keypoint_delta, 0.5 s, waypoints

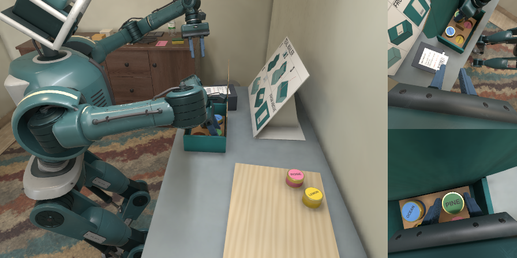R 64 587 796, 42 91 -5, -11 0 -99, 52. L 2 394 1080, 9 90 -44, -98 1 -19, 32. Base. Camera 632, -2 58 81, 100 4 0

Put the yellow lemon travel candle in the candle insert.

R500481499500499506499499493 L500500500
